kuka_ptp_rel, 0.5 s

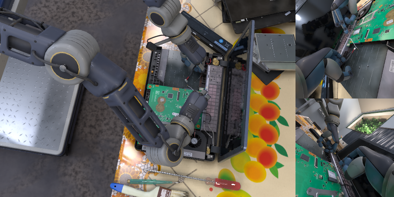R joints 5 92 -37 46 -58 -93 52, 863 -143 53, 28 60 -75, 32 68 66, 0, tips 17 37 67, 14 40 104, 5 36 62, -8 34 56. L joints 2 69 19 83 -21 -11 -9, 837 -37 15, 11 -6 -99, -86 50 -13, 8, tips 14 -25 91, 15 -54 92, 5 -37 63, -9 -33 55. Torso joints 549. Camera 791 -483 936, -8 33 -94, 99 16 -2

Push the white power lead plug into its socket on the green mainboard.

L: PTP_REL {A1 -8.25, A2 -2.91, A3 -8.37, A4 4.55, A5 12.34, A6 -8.99, A7 2.37}
L: GRIP(7.7)
